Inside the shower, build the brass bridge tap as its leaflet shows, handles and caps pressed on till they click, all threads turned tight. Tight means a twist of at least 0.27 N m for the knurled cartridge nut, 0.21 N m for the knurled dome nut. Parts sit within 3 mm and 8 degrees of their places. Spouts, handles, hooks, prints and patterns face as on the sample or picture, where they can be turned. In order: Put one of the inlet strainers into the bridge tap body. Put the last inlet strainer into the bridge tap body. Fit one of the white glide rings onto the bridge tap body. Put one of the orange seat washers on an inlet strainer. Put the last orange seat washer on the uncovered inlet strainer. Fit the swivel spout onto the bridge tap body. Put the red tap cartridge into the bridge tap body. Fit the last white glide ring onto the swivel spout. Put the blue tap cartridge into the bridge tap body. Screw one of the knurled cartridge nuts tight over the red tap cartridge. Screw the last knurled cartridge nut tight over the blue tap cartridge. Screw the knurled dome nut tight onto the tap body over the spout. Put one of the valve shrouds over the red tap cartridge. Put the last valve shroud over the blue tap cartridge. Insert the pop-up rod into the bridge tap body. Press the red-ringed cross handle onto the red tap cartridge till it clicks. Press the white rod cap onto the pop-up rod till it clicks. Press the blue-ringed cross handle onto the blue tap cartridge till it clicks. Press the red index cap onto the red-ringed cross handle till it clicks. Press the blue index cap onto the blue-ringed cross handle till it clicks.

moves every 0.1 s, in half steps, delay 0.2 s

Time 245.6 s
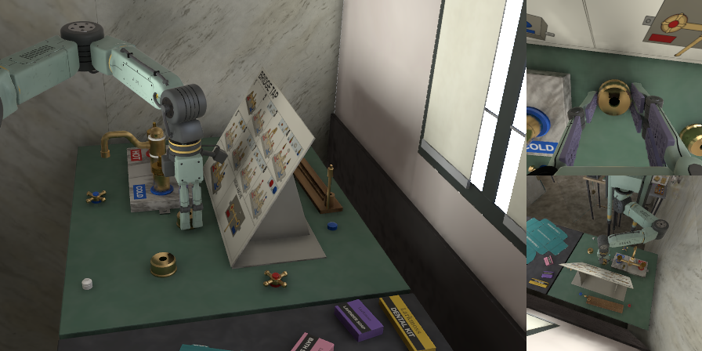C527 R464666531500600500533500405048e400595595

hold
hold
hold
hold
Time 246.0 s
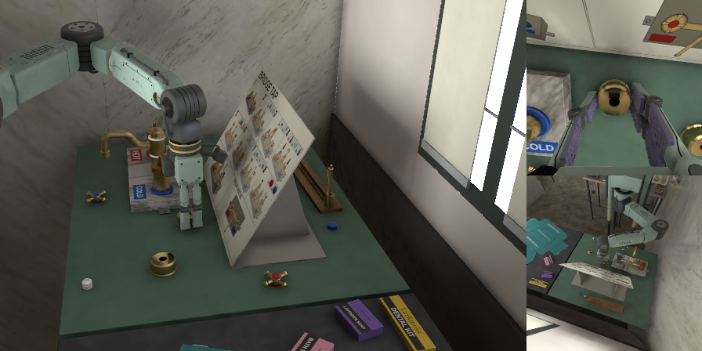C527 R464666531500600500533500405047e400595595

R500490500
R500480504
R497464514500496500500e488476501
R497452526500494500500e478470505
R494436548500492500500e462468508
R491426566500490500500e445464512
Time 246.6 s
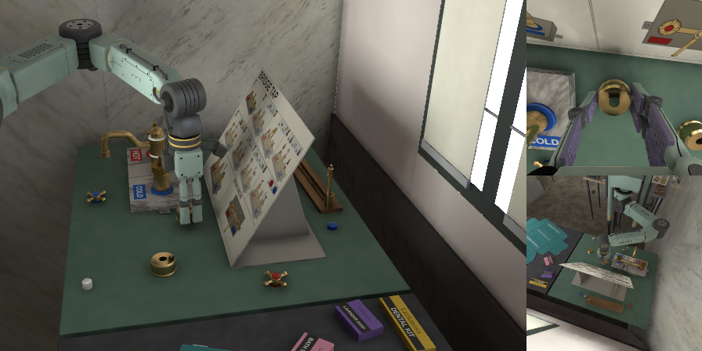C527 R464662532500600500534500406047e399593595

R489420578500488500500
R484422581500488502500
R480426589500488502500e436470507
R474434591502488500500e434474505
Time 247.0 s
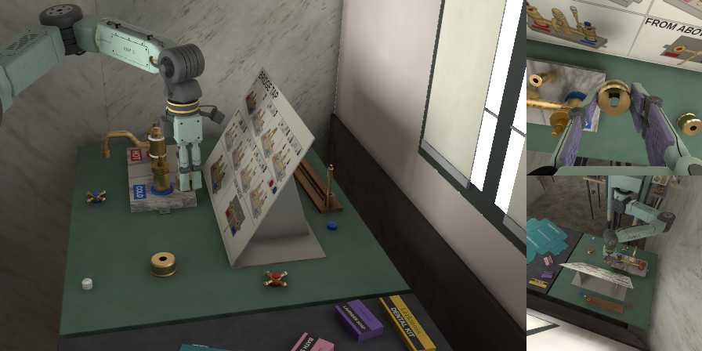C527 R462647545501600500540500408047e388586597

R468440591502488500500e432482505
R462448592500488500500e432488503
R456458598500488500500e430492501
R452470600502488500500e430496499
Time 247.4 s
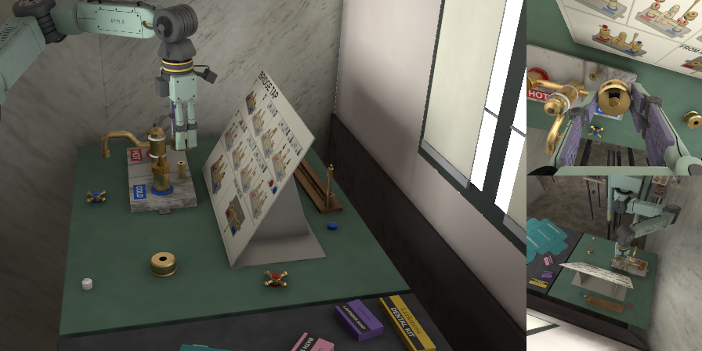C527 R457633563500600500548500412047e374581599

R448486600502488502500e432500497
R446502600500488502500e434510497
R444518596500490500500e436520497
R448526584502490500500e446526498
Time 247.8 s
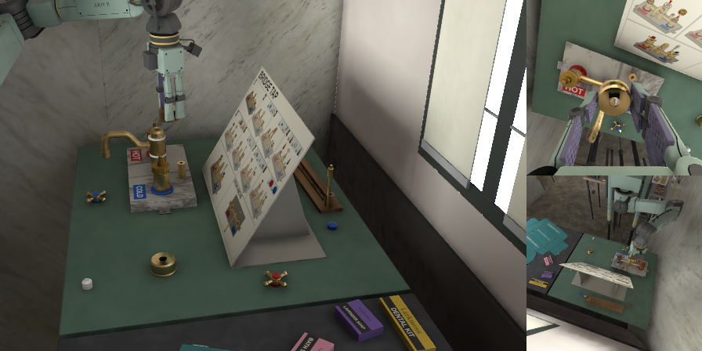C527 R447626584500600500555500417047e359581599

R461530562502492500500e460518496
R476532539502494500500
R489530518
R498524504
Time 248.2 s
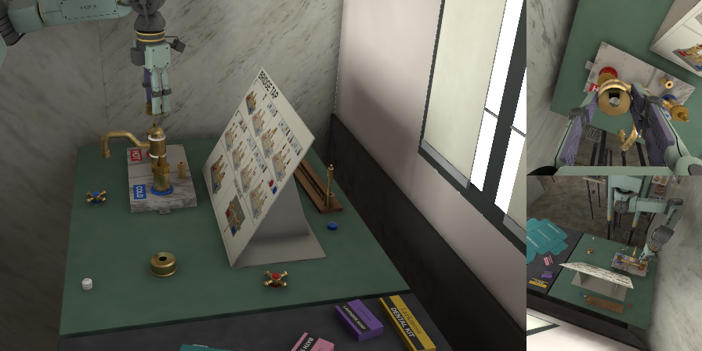C527 R438630600500600500561500420047e348585598

R502514500
hold
hold
hold
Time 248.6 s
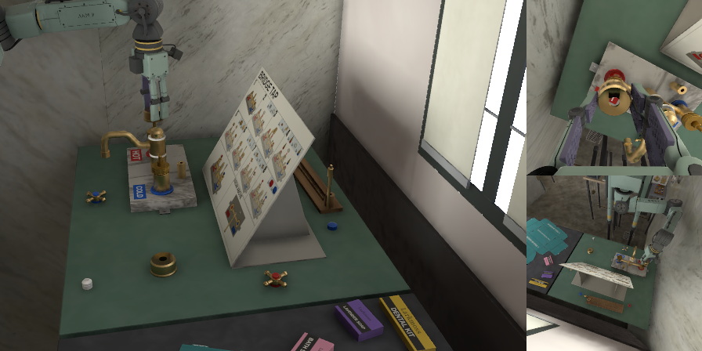C527 R436636604500600501562500421047e346588599

R498504498
R498512498
R498522500
R500526500
R500530500
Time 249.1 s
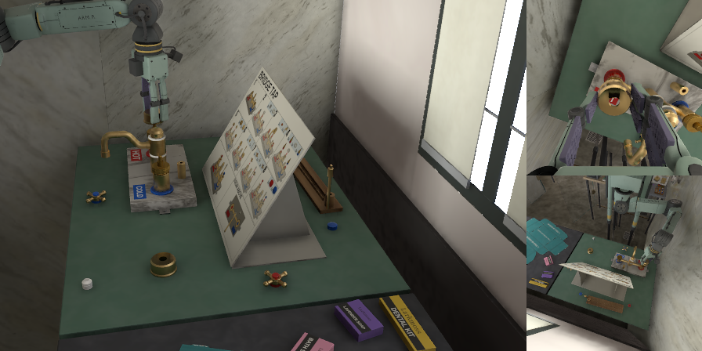C527 R435637603500600501562500421047e346588599

R500530500e500510502
R500530500e496508500
R500530500
R500526500
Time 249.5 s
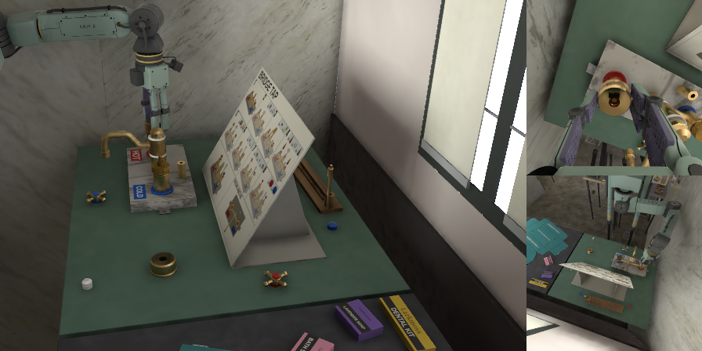C527 R436644603500600501562501421047e346592599

R500520500
hold
hold
hold
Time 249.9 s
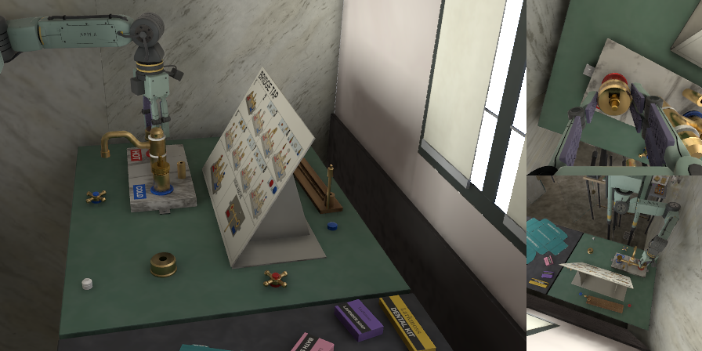C527 R435649603500600501562501421047e345594599

R500500500498500500511
hold
hold
hold
hold
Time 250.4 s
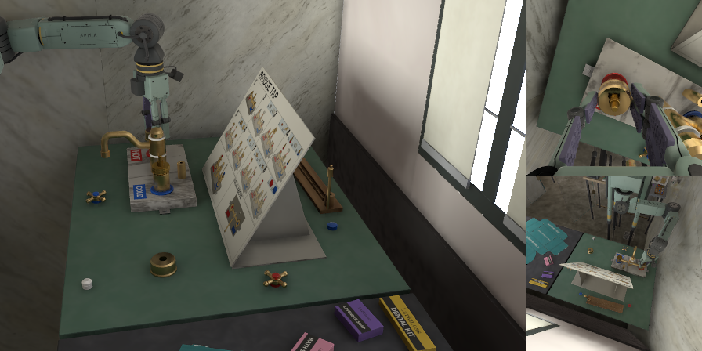C527 R435649603500600500562500421051e345595599

hold
R500488500
R500472500
R500456500
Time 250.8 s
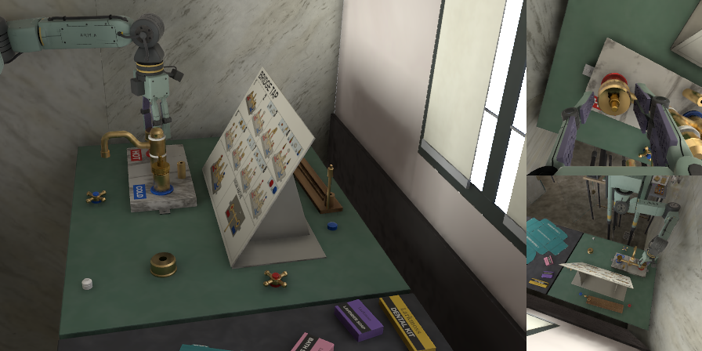C527 R435649603500600500562500421058e345595599

R500446498502500502500e508470498
R500444492e504462496
R505446482500500500500
R508450460
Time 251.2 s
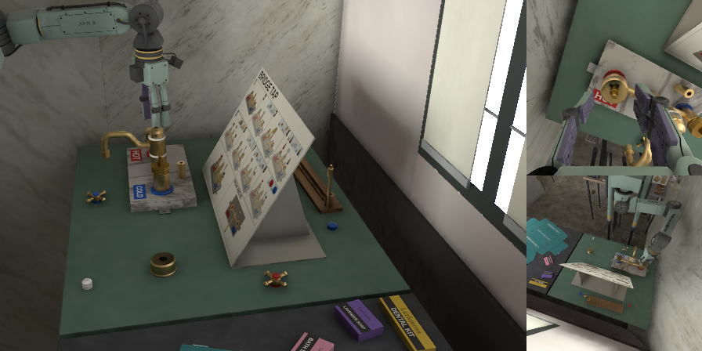C527 R435639603500600501562501421058e346591599

R515454437
R518466413e524472499
R521480397e530470499
R523496389500498500500e538474500
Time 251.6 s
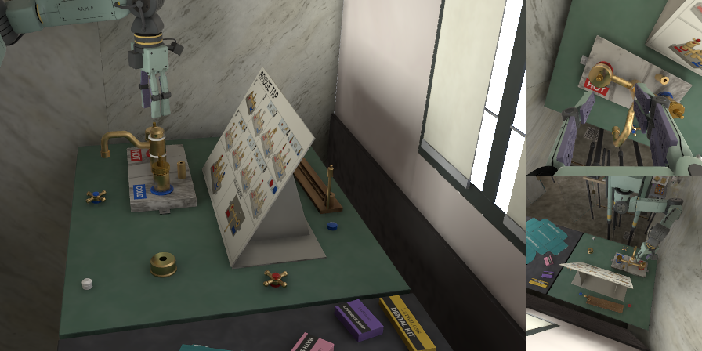C527 R438629593500600501562500421058e348585598

R523508389e546484502
R521518389e552490502
R521522389e560488501
R521526391e566488499
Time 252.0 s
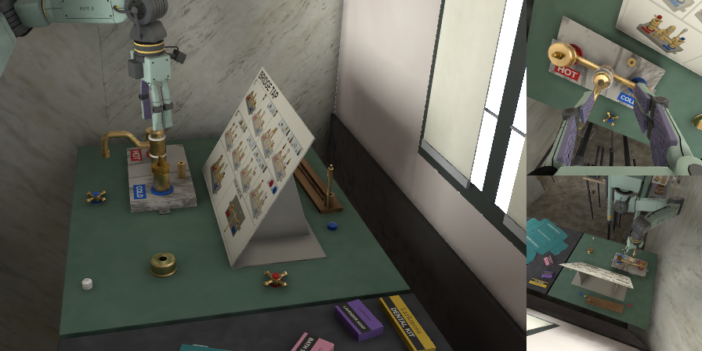C527 R442629570500600502563501422058e356579598

R521530391e574492497
R521530393e580492494
R521530393498500500500e589492488
R521532391e595492482
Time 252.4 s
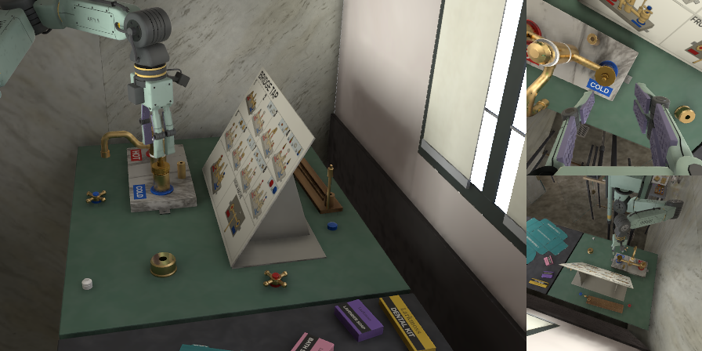C527 R446634547500600502563501422058e370577598

R521532395e597492474
R521532393e601494468
R521532395498498500500e602496460
R523534393e604500453
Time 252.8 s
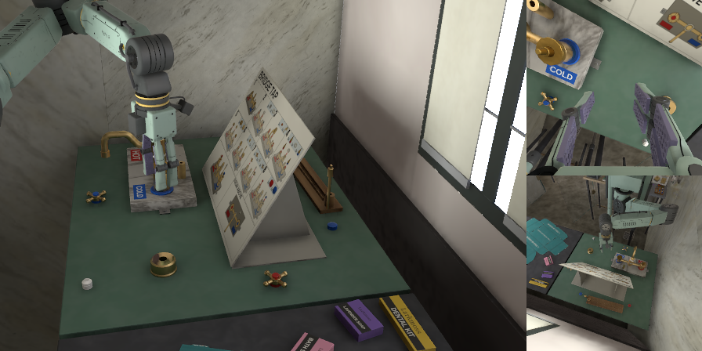C527 R450641525500600502563501422058e390574594

R523536395e602504446
R520538399e597508442
R518538411e585512442
R513536433e562514455
